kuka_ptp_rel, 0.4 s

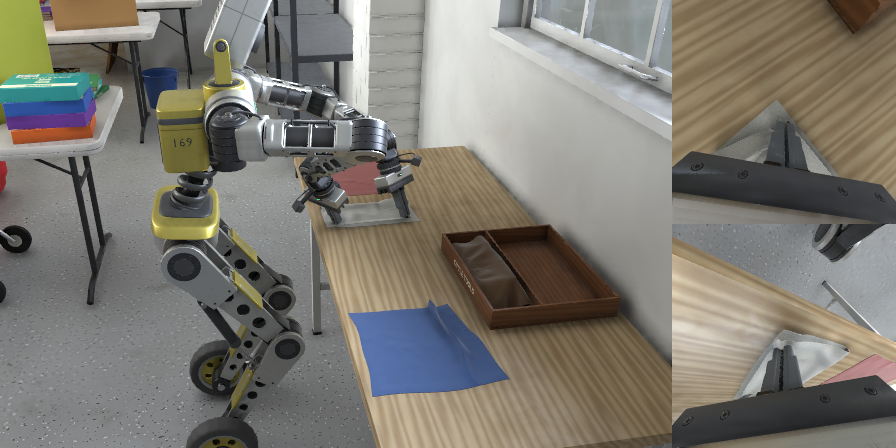R joints 94 19 -129 130 -145 55 -86, 316 -10 22, 33 32 -89, -65 76 4, 2. L joints 70 21 -89 85 65 -58 17, 512 -5 23, 26 -32 -91, -77 -64 0, 2. Torso joints 319. Base. Camera 54 -1626 866, 14 87 -47, 99 -16 0

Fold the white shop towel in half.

R: PTP_REL {A1 -1.59, A2 1.95, A3 0.69, A4 0.23, A5 -0.65, A6 0.62, A7 -1.88}
R: GRIP(0.3)
L: PTP_REL {A1 -0.21, A2 -0.94, A3 -0.11, A4 -0.72, A5 -0.37, A6 0.07, A7 0.33}
L: GRIP(0.0)
